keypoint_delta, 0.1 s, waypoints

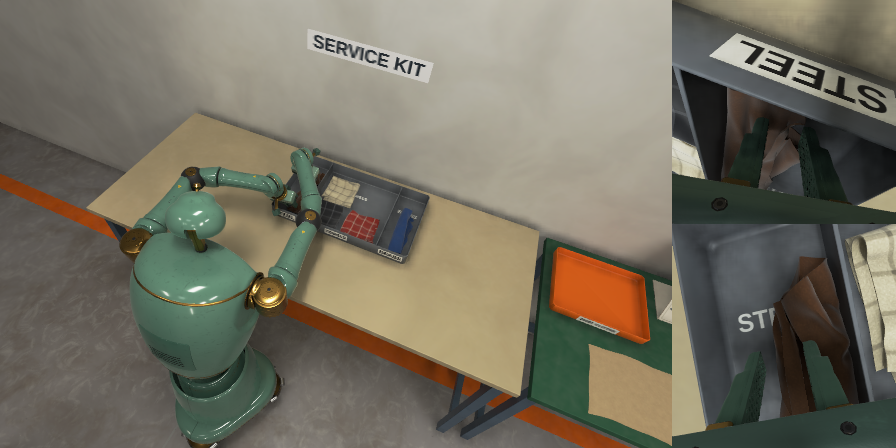R -43 1233 1229, 11 92 39, 92 5 -38, 34. L -109 1252 1090, 33 89 33, -91 19 38, 28. Base. Camera 1287, 5 78 62, 100 -7 0

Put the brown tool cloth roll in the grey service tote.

R494509502510503495511497495 L501513500500499500500500500 B500500500
